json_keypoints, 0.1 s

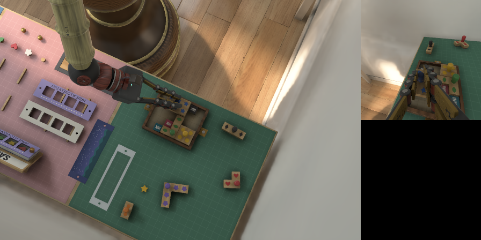R 427 438 69, -17 83 -53, 98 20 0, 14. Base. Camera 735 573 1310, -21 -8 -98, -37 93 1
{"arm": {"points": [447.5, 338.0, 132.4, 410.1, 434.5, 69.2, 443.5, 441.4, 69.3]}, "base": [0.0, 0.0, 0.000]}

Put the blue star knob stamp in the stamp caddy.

{"arm": {"points": [447.7, 337.7, 124.6, 417.3, 435.5, 61.3, 437.1, 439.6, 61.4]}, "base": [0.1, -0.2, 0.000]}
